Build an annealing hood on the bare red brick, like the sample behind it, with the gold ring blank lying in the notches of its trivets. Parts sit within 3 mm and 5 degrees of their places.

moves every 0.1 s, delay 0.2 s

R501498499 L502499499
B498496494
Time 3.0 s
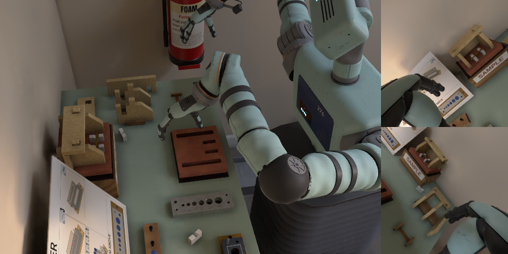C547 R508710542500600500404500471081t513490603i518589604m503590605e584693592 L495700433500600500596500529081t513510603i518411604m503410605e544665369

L501498499 B493485479
B487472462
L503497509 B483464451
B482462449
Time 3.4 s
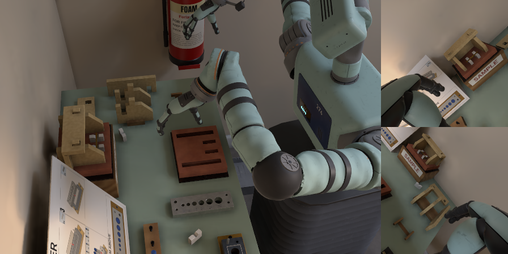C547 R514709553500600501403501477081t513490603i518589604m503590605e594693600 L494700444500600501597499523081t513510603i518411604m503410605e539664381

B484467455
R501497495 B489478469
B496491486
hold
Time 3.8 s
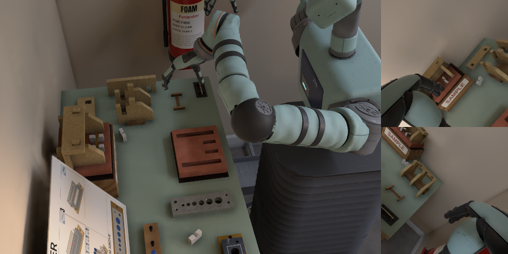C547 R531710585500600498400500490081t513490603i518589604m503590605e614693616 L497700480500600499600500510081t513510603i518411604m503410605e532665405

hold
hold
hold
hold
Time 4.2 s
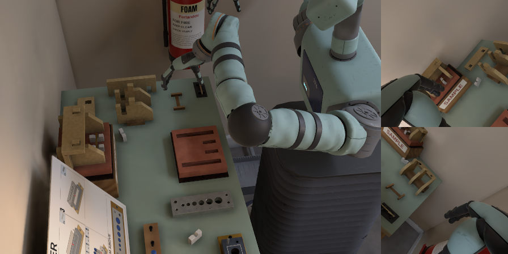C547 R530709581501600500400501491081t513490603i518589604m503590605e615693616 L495701476501600501600499509081t513510603i518411604m503410605e531665406

hold
hold
hold
hold
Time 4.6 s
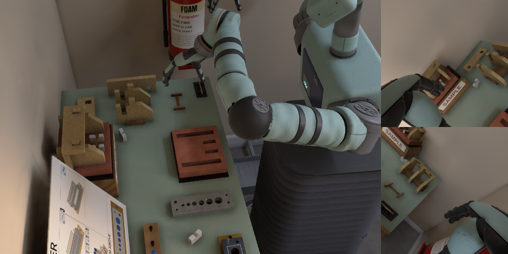C547 R531710583500600500400500491081t513490603i518589604m503590605e615693616 L497700479500600500600500509081t513510603i518411604m503410605e531665406

hold
Li499500500m500507500
Li497500500m500525495
Li496500500m501545478
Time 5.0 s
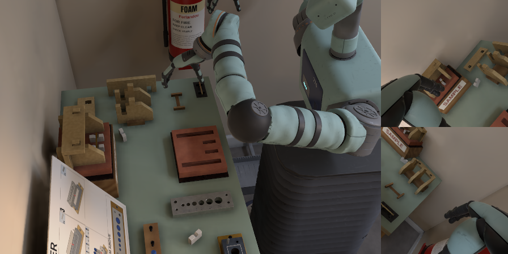C547 R531710583500600500400500491081t513490603i518589604m503590605e615693616 L496700478500600500600500509081t513510603i518411604m503412605e531665406

Li496500500m502545461
Lm501528463
Lm500510478
Lm501502494
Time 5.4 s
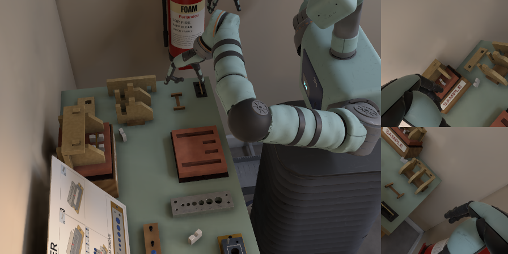C547 R531710583500600500400500491081t513490603i518589604m503590605e615693616 L496700478500600500600500509061t513510603i514412604m505461572e531665406

Lm500501497
L499501499t500497501i500504501
L491509501499503501500t500492501i500509501
L482518504498507501500t500489501i500512501m500500499
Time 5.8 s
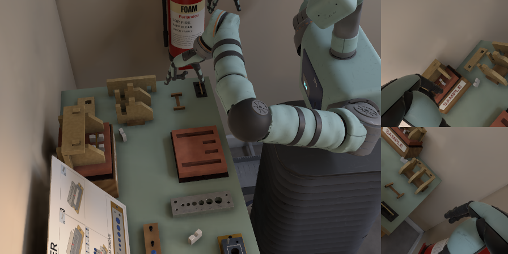C547 R531710583500600500400500491081t513490603i518589604m503590605e615693616 L496701478500600500600500509059t513510603i513413605m505464563e531665406

L473526506496515502500t500488500
L468531508494523504500t500496501i500499500
L466534509494526505500t500484501i500511500m500500498
L466534508494526505500t500498500i500500499m501500500
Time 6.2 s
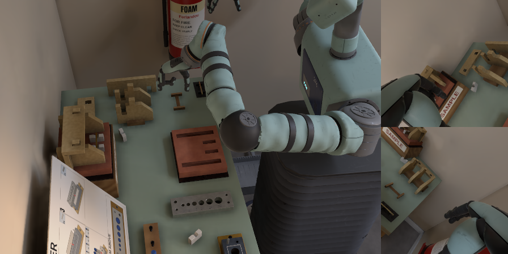C547 R531710583500600500400500491081t513490603i518589604m503590605e615693616 L484712481497600494599502487042t513498605i513425606m505464563e527680408

L467534508494526505500t500500499i500497498m500500501
L467534508494526505500t500505499i500494498m500500501
L466534508493527506500t500495500i500505500m500500499
L465535508493527506500t501482499i501519500m500500497
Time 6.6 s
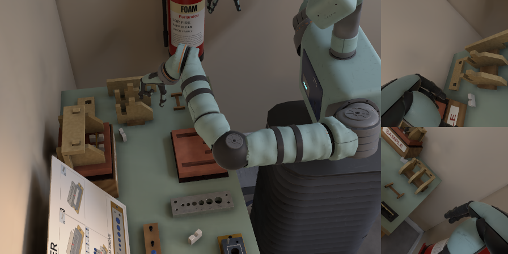C547 R531710583500600500400500491081t513490603i518589604m503590605e615693616 L468728485488598486586504449039t513495605i513424605m505464563e525697412

L466535508494527505500t500501500i499500500m500499500
L468536508494526505500i500494499m500500501
L471539506495522505500
L477541505497516504500
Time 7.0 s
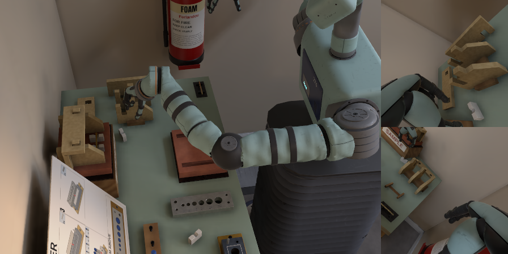C547 R531710583500600500400500491081t513490603i518589604m503590605e615693616 L453744489475596483558501419032t513491605i513430606m505463562e525706422

L488536502499508503500i500499500
L497527500
L501514499
hold
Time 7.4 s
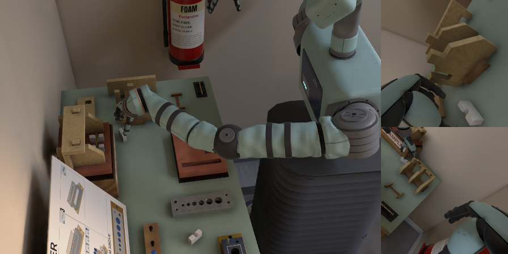C547 R531710583500600500400500491081t513490603i518589604m503590605e615693616 L446760491470594485546500411039t513496605i513425605m505463562e527713433

hold
hold
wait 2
L503497499
L503496498
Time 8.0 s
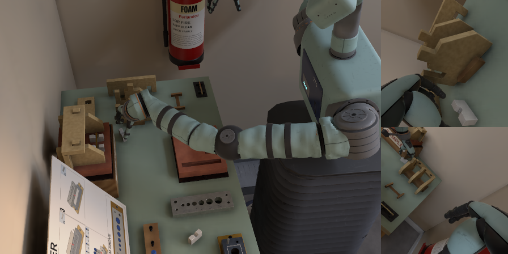C547 R531710583500600500400500491081t513490603i518589604m503590605e615693616 L446762491470594485546500411039t513496605i513425605m505463562e527713433

hold
hold
L502498500
hold
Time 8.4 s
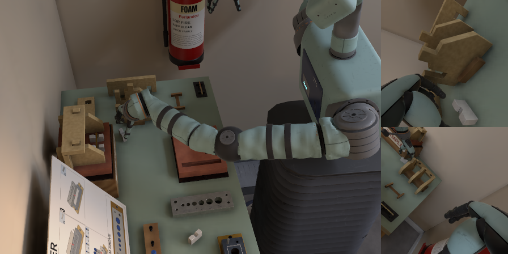C547 R531710583500600500400500491081t513490603i518589604m503590605e615693616 L446761490470594485546500411039t513496605i513425605m505463562e527713432

L502501499t500497500i500505500
L502508499499501500500t500496500i500506500
L501513500
L501512500t500497500i500505500
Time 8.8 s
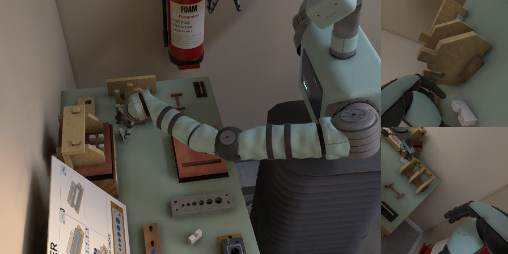C547 R531710583500600500400500491081t513490603i518589604m503590605e615693616 L446763491470594484545500411036t513494605i513429605m505463562e527714433

L502508499t500497500i500505500
L502503498i500505500
Lt500497500i500505500
Lt500496500i500505500
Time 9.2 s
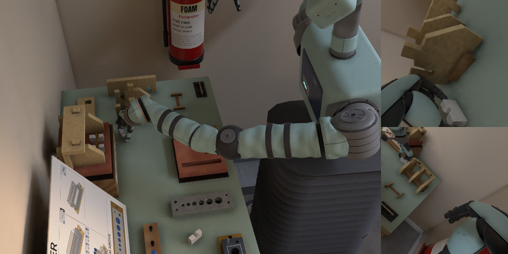C547 R531710583500600500400500491081t513490603i518589604m503590605e615693616 L446767491470594484545500411029t513491605i513435605m505463562e528716435

Lt500496500i500505500
Lt500496500i500504500
Lt500498500i500502500
Lt500493499i500506499m500500498
Lt501488498i501511497m500500497
Lt501488498i502512497
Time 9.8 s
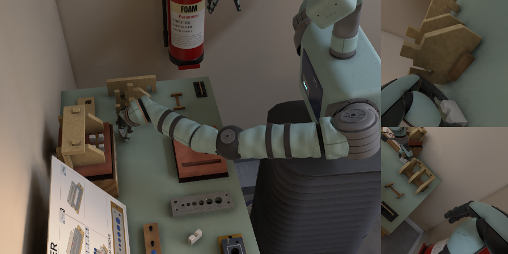C547 R531710583500600500400500491081t513490603i518589604m503590605e615693616 L446767491470594484545500411025t513489605i513439605m505464562e528716435

L502496499t501487498i502514497m500500497
L502490499m500500497
L501481499i501513497
L501472499m500500497
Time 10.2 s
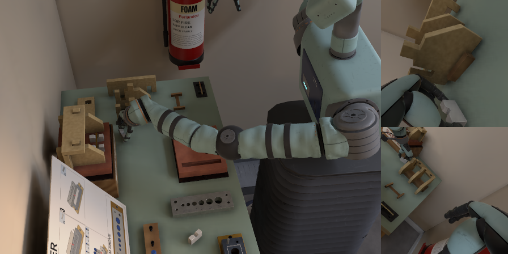C547 R531710583500600500400500491081t513490603i518589604m503590605e615693616 L446767491470594484545500411023t513487604i513440605m505463559e528716435

L502464499
L502454499
L509454498501497499500m500500498e494478486
L526467495501490498500
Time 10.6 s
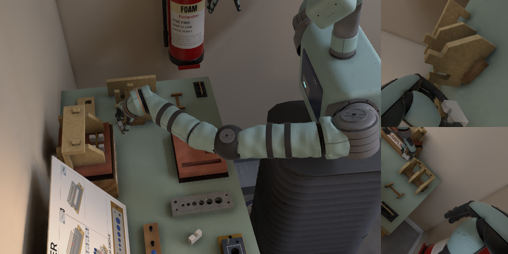C547 R531710583500600500400500491081t513490603i518589604m503590605e615693616 L446754491469594484545500411023t513487604i513440605m505463556e526709431

L540483493502483496500
L545495491503478494500m500499498
L545502491503475494500
L544506492503474493500
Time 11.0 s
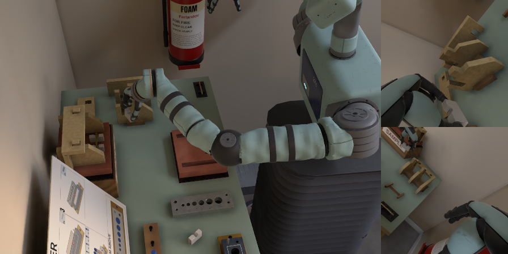C547 R531710583500600500400500491081t513490603i518589604m503590605e615693616 L456742489474595482557500418023t513487604i513440605m505463554e525705420

L544507493503475493500
L545506492503475493500
L545506491502474493500
L544506491502474493500
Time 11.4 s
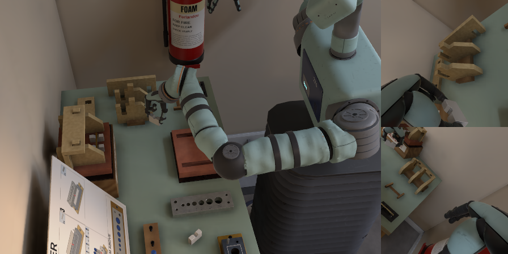C547 R531710583500600500400500491081t513490603i518589604m503590605e615693616 L478745485492598480586497449024t513487604i513440605m505462552e526705411

L544507492503475493500
L544507492503475493500
L544508491502475493500
L543513491501477494500
